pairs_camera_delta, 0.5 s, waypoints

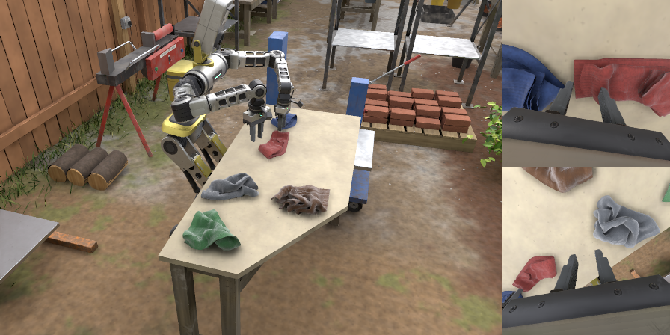R 22 -126 1657, -1 83 56, -72 38 -58, 30. L 157 -212 2101, -5 88 48, -38 42 -82, 45. Base. Camera 1803, 1 -83 -56

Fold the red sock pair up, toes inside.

R: position x=+0 y=+0 z=+0 | L: position x=+2 y=+24 z=+16
